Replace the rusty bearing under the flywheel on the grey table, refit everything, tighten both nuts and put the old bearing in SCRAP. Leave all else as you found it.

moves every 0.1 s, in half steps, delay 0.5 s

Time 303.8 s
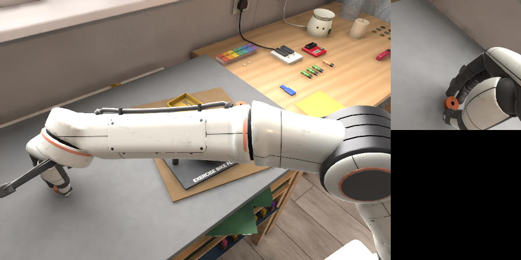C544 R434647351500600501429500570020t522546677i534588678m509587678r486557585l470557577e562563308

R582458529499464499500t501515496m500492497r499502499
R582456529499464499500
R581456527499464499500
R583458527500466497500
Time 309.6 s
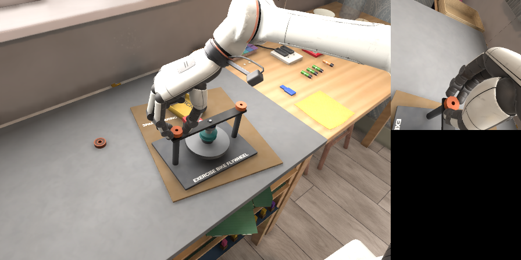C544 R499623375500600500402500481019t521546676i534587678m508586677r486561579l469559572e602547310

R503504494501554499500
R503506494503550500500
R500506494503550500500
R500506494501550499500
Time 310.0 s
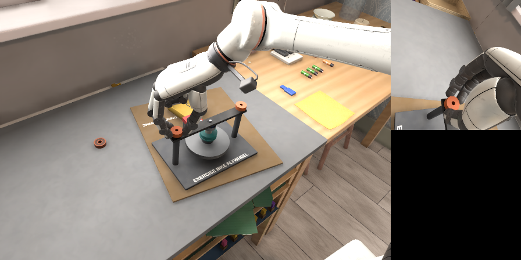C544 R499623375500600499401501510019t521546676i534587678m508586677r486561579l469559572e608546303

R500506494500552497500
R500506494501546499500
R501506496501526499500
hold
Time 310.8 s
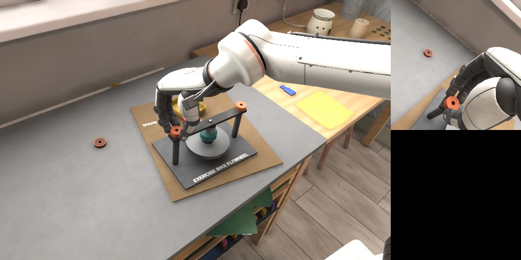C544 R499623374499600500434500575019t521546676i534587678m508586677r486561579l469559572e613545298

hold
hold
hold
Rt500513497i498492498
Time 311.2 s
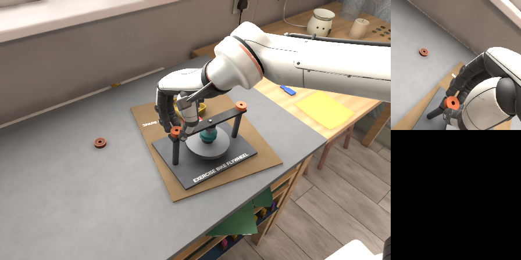C544 R499623375499600499435500576019t522546676i534587678m508586677r486561579l469559572e613545298

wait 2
Rt500508498i499495498m500494498
R501506496501498499500t500501500i500499500m500499500
Rt500499500i500501500m500501500r501500500l499500500
R501506496501498499500t500498500i500502500m500502500
Ri500502500m500502500
R498504496500498497500t500497500i500502500m500502500
R492502503t500493500i500507500m500508500r499499502l501500502
R485502508500500500500t500491500i500510500m500511500r499499505l502497507
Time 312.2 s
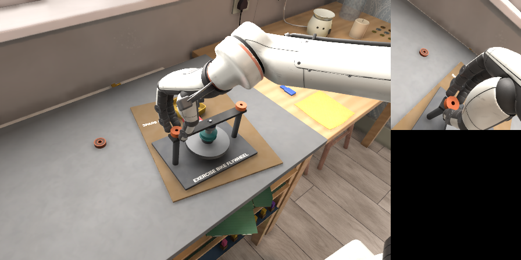C544 R499623375499600500434500575021t522545677i534588678m508587678r486561579l468559572e613545298

R484500512i500507500m501508500r500495507l501498505
R483500509i500502500r500498508l501498507
R473500500l500500504
R462502495r500501505l500501504
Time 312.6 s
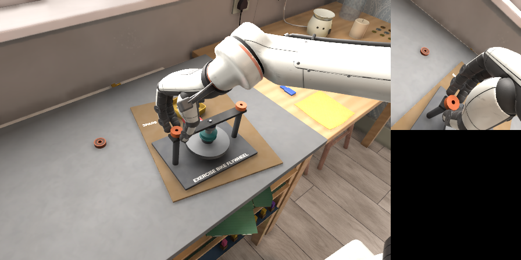C544 R498623375501600500433500574029t521541677i534592678m508590678r487560580l468559572e612545299

R456502506t502508498r500500503l501500502
R464502524t502512498r500500503l501500502
R485502538t499515497r500500503
R506500541t496514498l500499501
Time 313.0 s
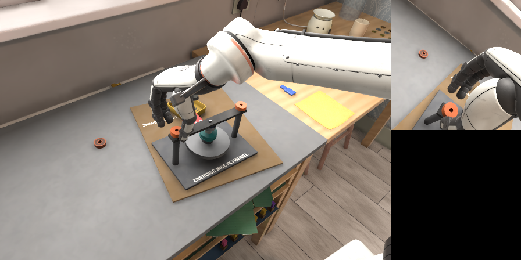C544 R495623377501600500433501575050t519527678i534598678m509599678r486557589l469556581e608546301

R528500528t492508499l500499501
R539502511t492501500
R539504487t494497501
R531504469t497494501l501500501
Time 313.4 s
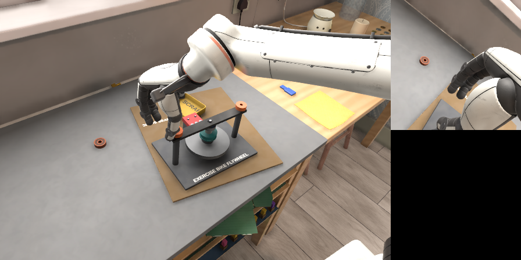C544 R488623381501600499434501575044t528533676i534598678m509599678r486558593l469557583e601547305

R512502457t499491502
R496502453t502489502
R498502455t507489503
R508504461t512493502
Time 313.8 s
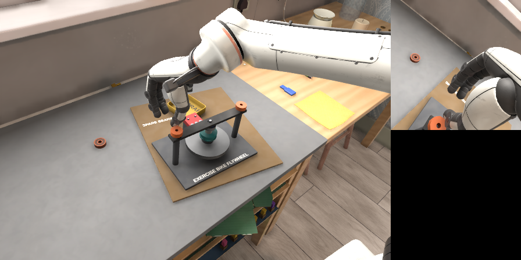C544 R495623385500600500433500575032t519545674i534598678m509599678r486557594l469556584e605546303

R509502478t510497501
R505502491t503501500
Rt500503499
hold
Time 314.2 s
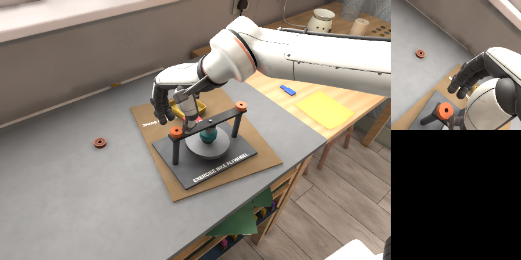C544 R497623377500600500433500574043t515534676i534598678m509599678r486558594l470556585e610545300

Rt499502500
R493500502t499501500
R489500506
R488502510
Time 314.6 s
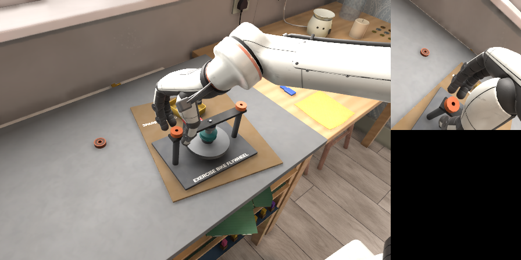C544 R498623375500600500433500574044t523533677i534598678m509599678r486558594l470556585e612545298

R485504508
R473502500
R462502495
R458504508t502509499
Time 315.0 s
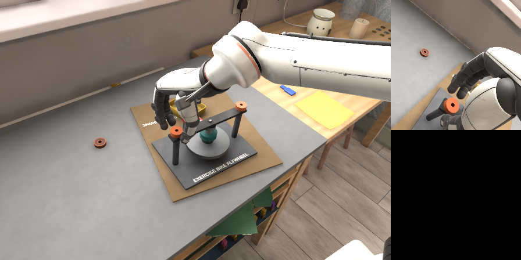C544 R497623376500600500433500574042t522535677i534598678m509599678r486558594l470556585e611545299

R466504526t502512499
R485502538t499515498
R506500541t495514498
R528500528t492508498
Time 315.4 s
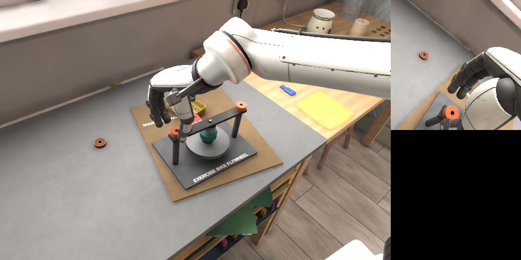C544 R492623377501600500433501575051t520526677i534598678m509599678r486558594l470556585e606546302

R540502509t492501500
R539502487t495498500
R530502470t497494501
R511502458t500492501
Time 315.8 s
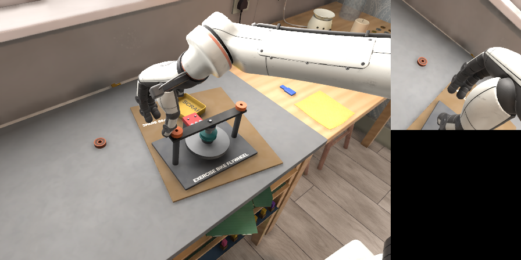C544 R488623384501600500434501575036t527541676i534598678m509599678r486558594l470556585e601547305

R496504453t502490502
R499504453t507489503
R508502461t512494502
R509500478t509498501
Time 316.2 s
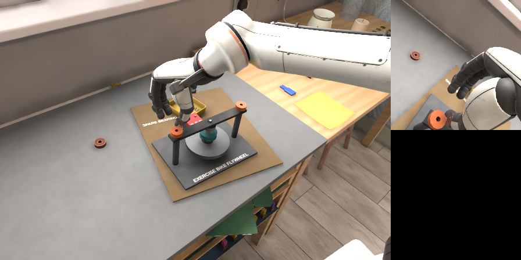C544 R496623383500600500433500575032t517545674i534598678m509599678r486558594l470556585e607546302

Rt502501500
Rt499502500
hold
hold
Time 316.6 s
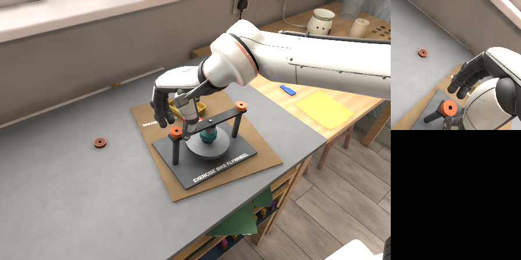C544 R498623375500600500433500574044t520533677i534598678m509599678r486558594l470556585e612545299

R493502502
R488502508
R485504511
R485502508500498500500
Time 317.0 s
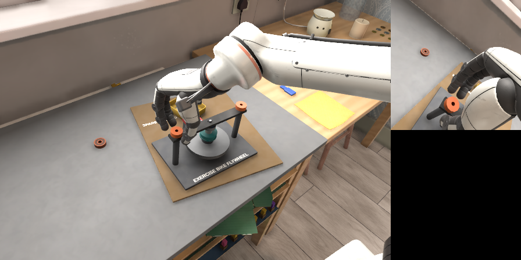C544 R498623375500600500433500574043t522534677i534598678m509599678r486558594l470556585e612545298

R473500497500484500500t500502499
R460502488501472501500t501506499
R454502494501466501500t502509498
R458502508501464501500t502513498
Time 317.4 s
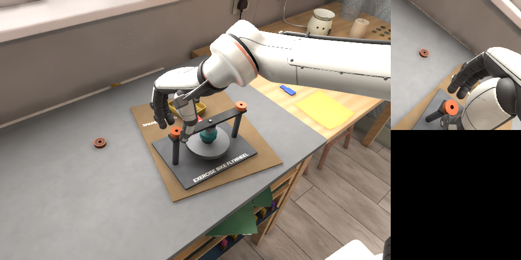C544 R496624377501600500433500575044t521533677i534598678m509599678r486558594l470556585e610545300

R473502521500464503500t499515498
R490502529500464503500t495512498
R508500524500464503500t493506499
R523502513499464501500t494500500
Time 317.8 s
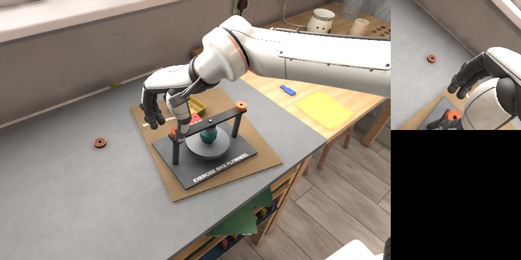C544 R490624376501600500422501562052t523525678i534598678m509599678r486558594l470556585e605546303

R537500504499464501500t497498501
R545500495501468501500t498495501
R542500468501480501500t500493501
R536498446500490500500t502494501
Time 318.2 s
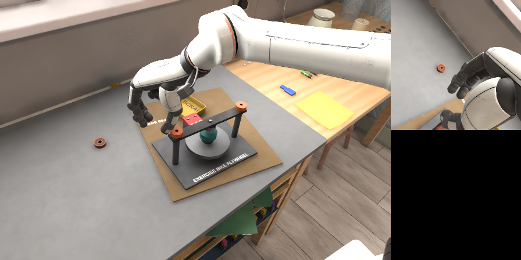C544 R487624381501600500408501539035t522542675i534598678m509599678r486558594l470556585e600547308

R519496458499484499500
R505496483499472499500
R499502499499464499500
R499500499499462499500
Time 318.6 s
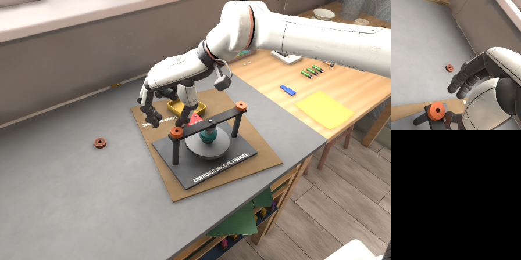C544 R495623380500600501402500518038t519539676i534598678m509599678r486558594l470556585e605546306

R498500496499464499500
R498500496499462499500
R500502497499444499500
R499502499499426499500
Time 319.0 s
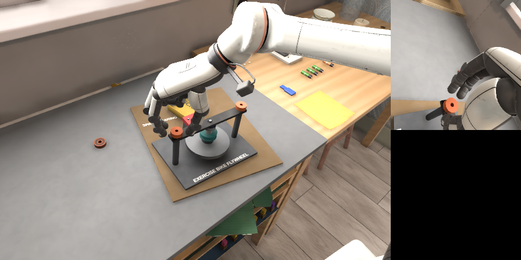C544 R498622375499600501400499499042t521535677i534598678m509599678r486558594l470556585e605546306

R499504499500418497500
R499504499500416497500
R499504499497426497500
R499504499497458497500
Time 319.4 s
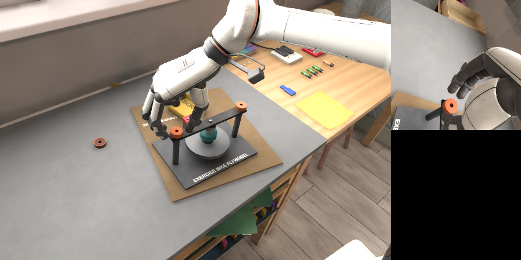C544 R498622375499600501406500466042t521535677i534598678m509599678r486558594l470556585e599548313

hold
hold
hold
hold
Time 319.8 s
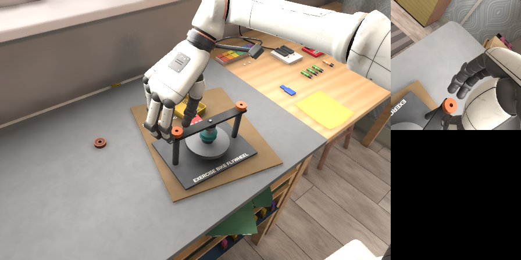C544 R498622375499600501442500418042t521535677i534598678m509598678r486558594l470556585e585555327

R498508496t500502500i500499500
R498512496t500505500i500495500m500496500
R498510496t500505500
R501506496500498500500t500505500i500495500m500496500
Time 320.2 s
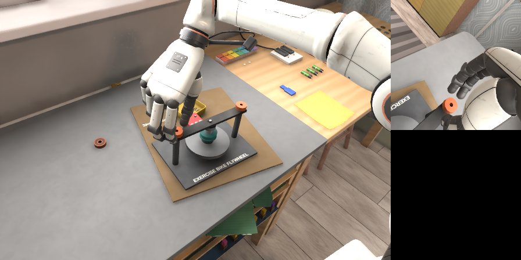C544 R498622375500600500447500415042t521535677i534598678m509599678r486558594l470556585e583557329

Rt500504500i500495500m500496500
R500502497t500504500i500495500m500496500
Rt500504500i500494500m500496500
Rt500499500i500494500m500496500
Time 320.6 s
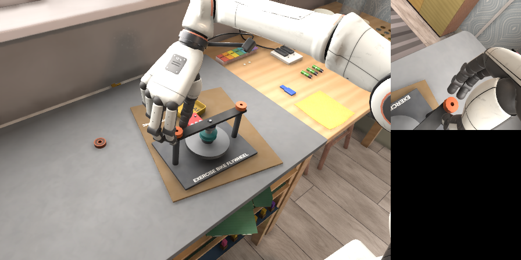C544 R498623375500600500447500415035t521539677i534594678m509596678r486558594l470556585e583557329

Rt500499500i500494500m500496500
Ri500499500m500496501
R500502497501502499500m500495500
Rm500495500
